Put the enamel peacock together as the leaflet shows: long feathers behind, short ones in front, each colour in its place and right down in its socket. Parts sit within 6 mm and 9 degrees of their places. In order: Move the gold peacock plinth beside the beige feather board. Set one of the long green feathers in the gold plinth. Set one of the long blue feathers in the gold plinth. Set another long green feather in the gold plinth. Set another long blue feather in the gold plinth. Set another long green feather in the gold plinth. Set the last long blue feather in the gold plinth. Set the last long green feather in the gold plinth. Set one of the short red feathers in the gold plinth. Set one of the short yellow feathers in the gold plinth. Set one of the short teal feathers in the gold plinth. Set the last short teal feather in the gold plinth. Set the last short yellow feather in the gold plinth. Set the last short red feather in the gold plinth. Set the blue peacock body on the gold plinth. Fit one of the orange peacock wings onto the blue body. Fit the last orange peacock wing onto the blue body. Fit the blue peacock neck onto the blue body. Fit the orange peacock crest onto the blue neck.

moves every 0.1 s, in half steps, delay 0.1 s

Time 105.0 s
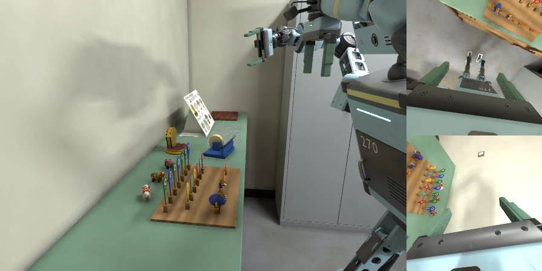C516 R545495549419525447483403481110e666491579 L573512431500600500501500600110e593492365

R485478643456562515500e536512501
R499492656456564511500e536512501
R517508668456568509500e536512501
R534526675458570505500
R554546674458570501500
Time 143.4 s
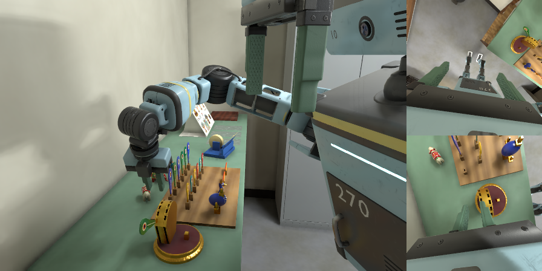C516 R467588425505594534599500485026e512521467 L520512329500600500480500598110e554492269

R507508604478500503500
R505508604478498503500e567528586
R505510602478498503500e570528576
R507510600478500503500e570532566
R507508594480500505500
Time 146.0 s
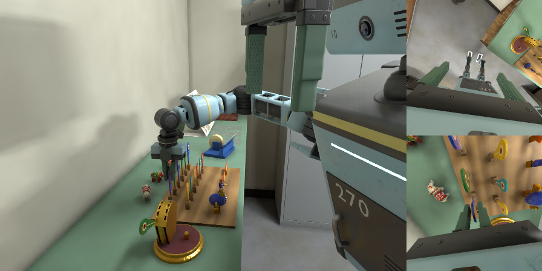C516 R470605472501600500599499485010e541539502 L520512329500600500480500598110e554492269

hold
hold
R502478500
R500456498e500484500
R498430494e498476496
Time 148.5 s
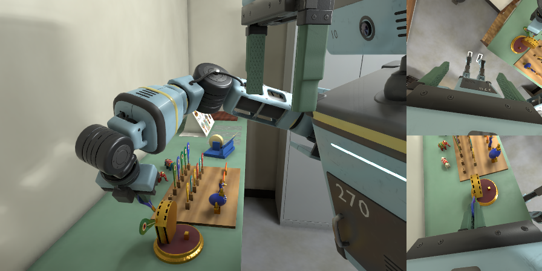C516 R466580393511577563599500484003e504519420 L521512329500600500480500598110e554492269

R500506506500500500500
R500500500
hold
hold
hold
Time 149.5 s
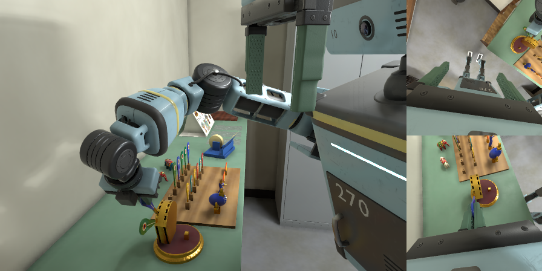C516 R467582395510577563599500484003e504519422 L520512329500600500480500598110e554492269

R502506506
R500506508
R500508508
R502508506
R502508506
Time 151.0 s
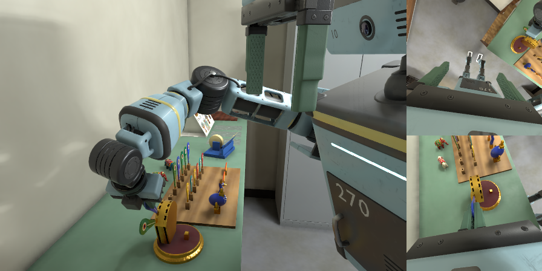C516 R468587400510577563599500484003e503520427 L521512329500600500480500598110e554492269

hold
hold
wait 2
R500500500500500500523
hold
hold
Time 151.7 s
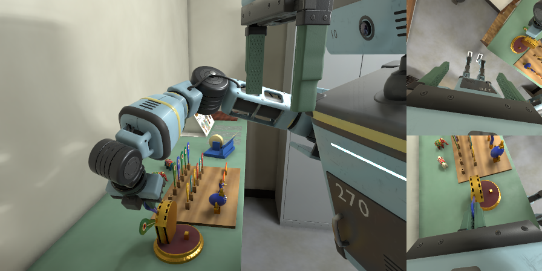C516 R468587400510577563599500484010e503521427 L520512329500600500480500598110e554492269

hold
hold
hold
R498484486
R495464474498500500500
R495446476496500500500
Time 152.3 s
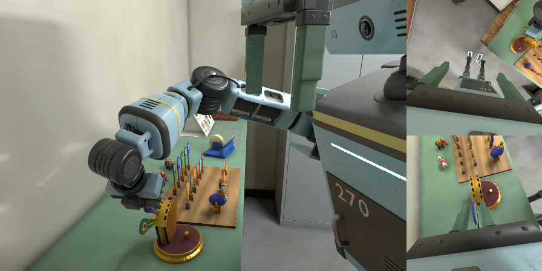C516 R467586399511577563599500484026e503520426 L520512329500600500480500598110e554492269

R498440492492500500500
R503460536486500502500e514462562
R511490580480500503500
R513506602480500503500
R513508604478500503500
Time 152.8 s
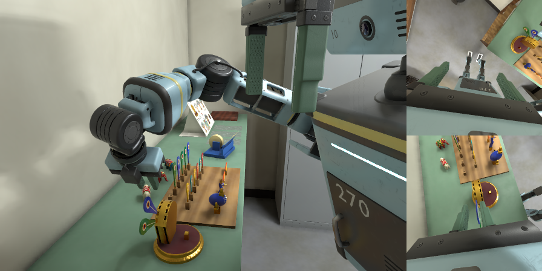C516 R468575404509583555599500484026e506513437 L520512329500600500480500598110e554492269

R511508600478498503500e536500621
R511510598480498503500e546504615
R509512598480500505500
R509518602480500503500
R507514600480500503500
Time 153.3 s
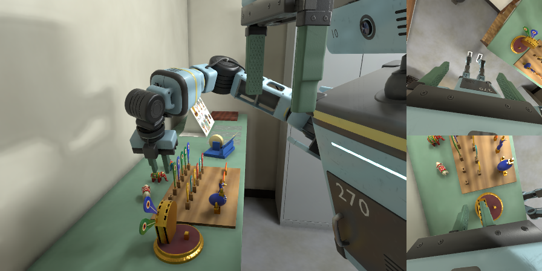C516 R471578432506593537599500485026e517515471 L520512329500600500480500598110e554492269

R505518600480500503500e563536588
R505520598480500505500e565538578
R503522596482500505500
R503526598482500503500
R501528598480500503500
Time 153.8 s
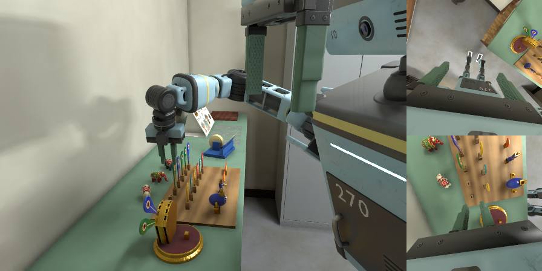C516 R472583460503598518599500485026e534526495 L520512329500600500480500598110e554492269

R499528598482500503500
R499526588484498505500
R500522566486500504500
R499516546490500502500
R499508524
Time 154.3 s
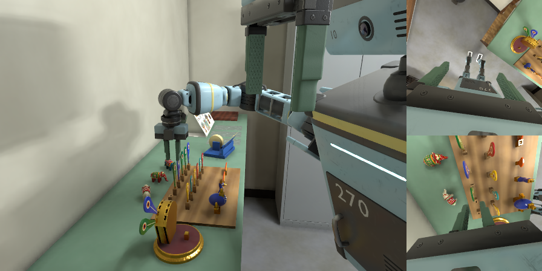C516 R472590484500600501599500486026e547537505 L520512329500600500480500598110e554492269

hold
hold
hold
hold
R500516498
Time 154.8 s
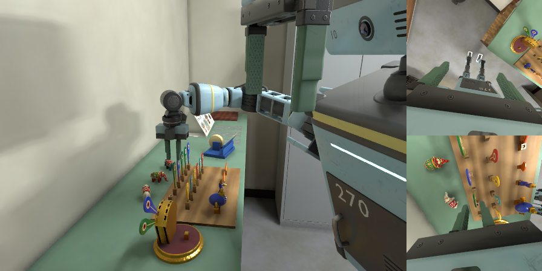C516 R472591487500600500599500486026e548537505 L520512329500600500480500598110e554492269

R502532498
R502544500
R500548500500502500500
R500544500
R500532500
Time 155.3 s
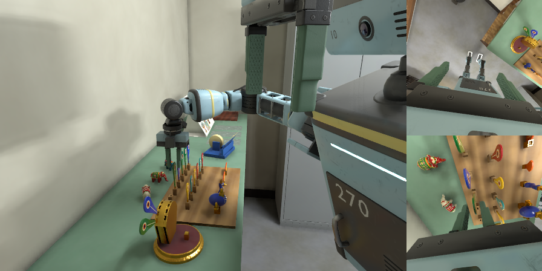C516 R472600486500600500599500486026e547539505 L520512329500600500480500598110e554492269

R500518500
R500506500
hold
R502500500500500500474
hold
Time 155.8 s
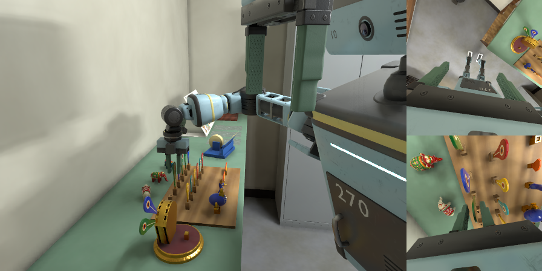C516 R472605486500600500599500486026e547540505 L520512329500600500480500598110e554492269

hold
hold
hold
hold
R500476500
R500450498
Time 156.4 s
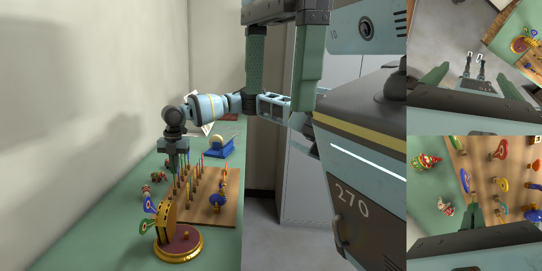C516 R472605486500600500599500486003e547540505 L520512329500600500480500598110e554492269

R500426488
R499412472504500498500
R496426442508500498500
R493450414510500498500
R493466400512500498500e451462466
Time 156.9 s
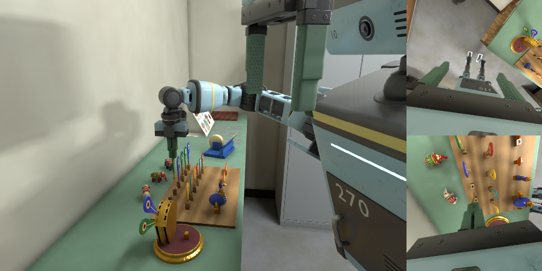C516 R472586480500600503599500485003e545536504 L521512329500600500480500598110e554492269

R495474394512500498500e445456456
R495476394512500498500e444456452
R497478394512500498500
R495474396512500498500
R495478396512500496500
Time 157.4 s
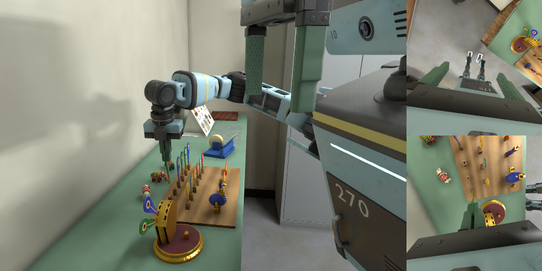C516 R471578451502599515599500485003e530525492 L520512329500600500480500598110e554492269

R493478394512500498500e441462418
R495478394510500498500e449460414
R495476396510502498500
R495478398512502498500
R495484406512500500500
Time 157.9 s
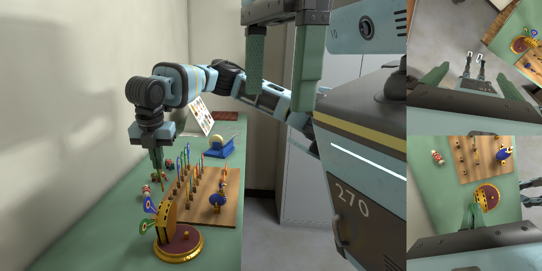C516 R469572422505596526599499484003e515515469 L520512329500600500480500598110e554492269

R497496420510500500500
R499514456506500500500e487498456
R500528490e494506488
R500522506e496510504
Re500504504
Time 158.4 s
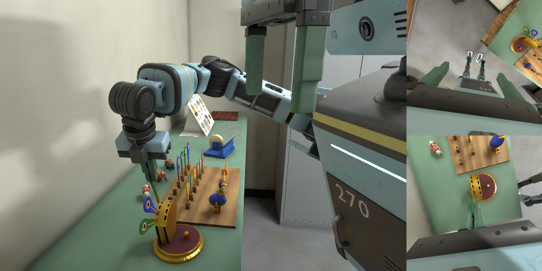C516 R469573406506594534599500484003e508514452 L520512329500600500480500598110e554492269

hold
hold
R500498500
hold
hold
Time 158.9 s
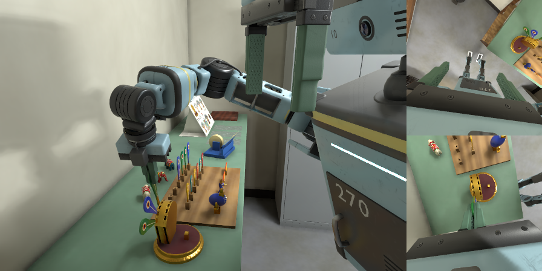C516 R469574406505594533599500484003e508515453 L520512329500600500480500598110e554492269

hold
hold
R500504502
R500506504
R502508504
R502508504
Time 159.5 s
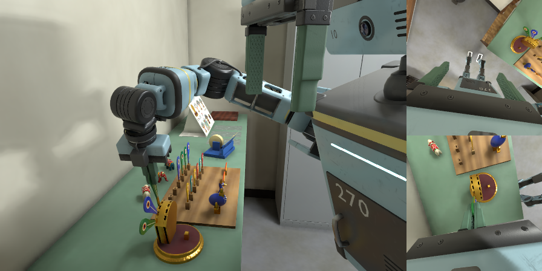C516 R469575407505594533599500484003e508515453 L520512329500600500480500598110e554492269

R500510504
R500510502
R502510502
R502510502
R500510504
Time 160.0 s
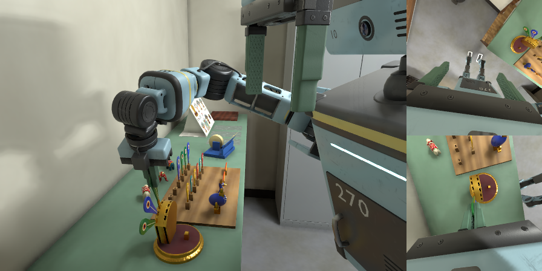C516 R469578408505594533599500484003e508516454 L520512329500600500480500598110e554492269

R500510504
R500510504
R500508504
R500508504
R500510504
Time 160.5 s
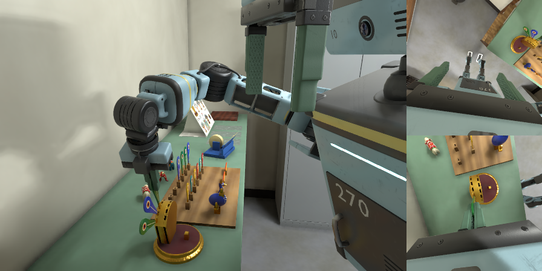C516 R469581409505594533599500484003e508518455 L520512329500600500480500598110e554492269

R500510504
R500510504
R502512504
R500500500
hold
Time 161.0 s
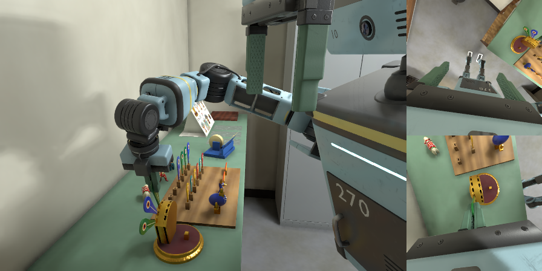C516 R469582409505594533599500484003e508518456 L521512329500600500480500598110e554492269

hold
hold
hold
hold
R500500500500500500523
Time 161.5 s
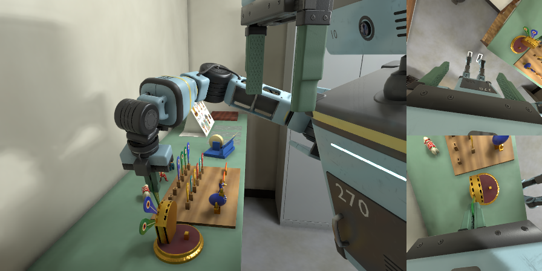C516 R469582409505594533599500484003e508518456 L520512329500600500480500598110e554492269

hold
hold
hold
hold
hold
R500480492
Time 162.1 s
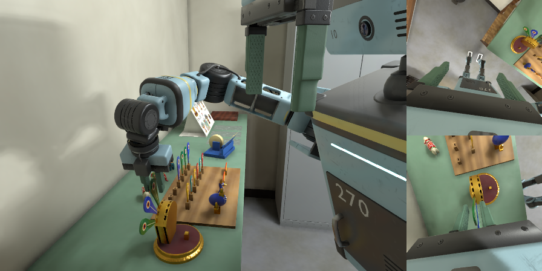C516 R469582409505594533599500484026e508518456 L520512329500600500480500598110e554492269

R498458488
R498438496498500500500
R498434512496500500500
R502464550492500500500e526488551
R505506586490500502500e535508585
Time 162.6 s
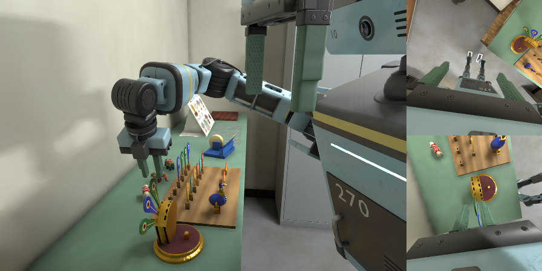C516 R469570409505595531599500484026e510514456 L520512329500600500480500598110e554492269

R505524602490498502500e541520595
R507526602490498502500e543524587
R507526600490500502500
R507528598490500500500
R507524600492500500500
